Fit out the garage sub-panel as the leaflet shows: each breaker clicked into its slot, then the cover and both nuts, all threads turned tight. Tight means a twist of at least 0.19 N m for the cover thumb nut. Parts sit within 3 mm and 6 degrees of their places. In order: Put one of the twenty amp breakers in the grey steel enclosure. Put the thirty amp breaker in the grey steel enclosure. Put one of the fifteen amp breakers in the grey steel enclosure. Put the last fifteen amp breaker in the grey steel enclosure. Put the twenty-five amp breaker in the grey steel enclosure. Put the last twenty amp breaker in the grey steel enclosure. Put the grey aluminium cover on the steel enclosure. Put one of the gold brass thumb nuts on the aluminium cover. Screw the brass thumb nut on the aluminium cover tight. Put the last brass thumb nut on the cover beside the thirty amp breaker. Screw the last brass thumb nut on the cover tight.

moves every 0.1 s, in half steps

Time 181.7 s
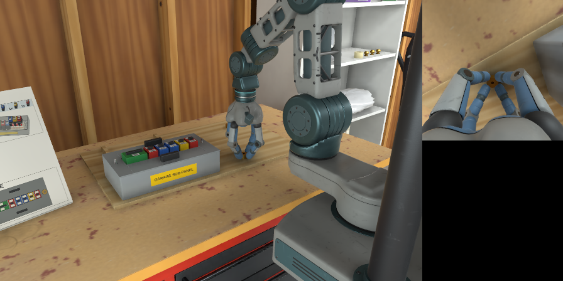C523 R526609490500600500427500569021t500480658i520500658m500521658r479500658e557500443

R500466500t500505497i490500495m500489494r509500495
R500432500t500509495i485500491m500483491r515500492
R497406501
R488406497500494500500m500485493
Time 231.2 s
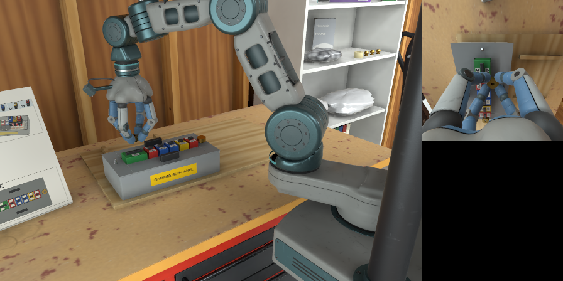C523 R452585464500600500523500597018t500482657i519500657m500520657r481500657e516508434

R455502436500492500500
R462502447500482500500
R476502467500464500500
R488502486500450500500
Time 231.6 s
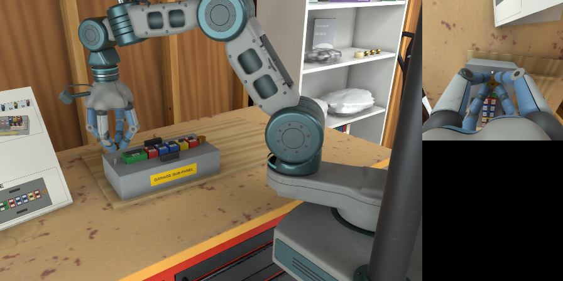C523 R443585450500600500509500600018t500482657i519500657m500520657r481500657e511511429

R498502496499440502500
R500502500499436502500
R500502500500434500500
R500502500500434500500
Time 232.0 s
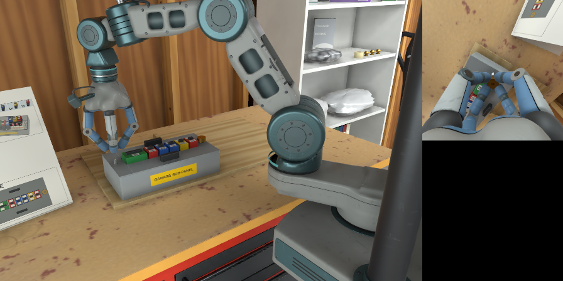C523 R442585450500600500463500593018t500482657i519500657m500520657r481500657e511511431

R500502500500436500500
R502500501500436500500
R500502500500434500500
R500504500500434500500
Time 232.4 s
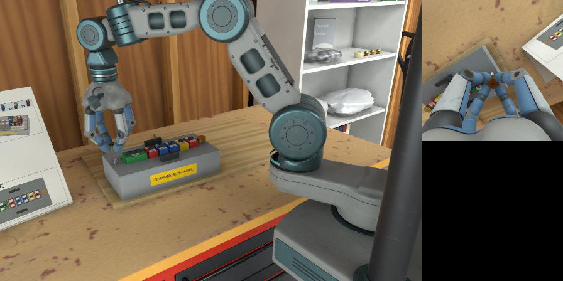C523 R442585450500600500424500565018t500482657i519500657m500520657r481500657e512511432

R502512501500438500500
R502520501500442500500
R500518500500456500500
R500510500500472500500
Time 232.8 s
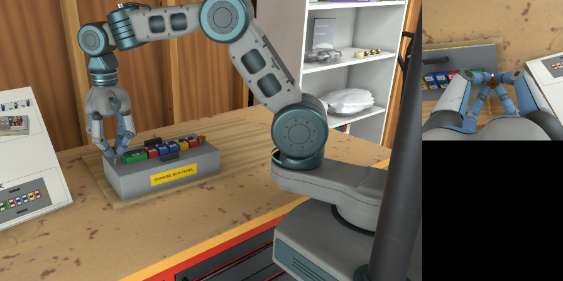C523 R442588450500600500404500529018t500482657i519500657m500520657r481500657e512512433

R501504498500486500500
hold
R500502500
hold
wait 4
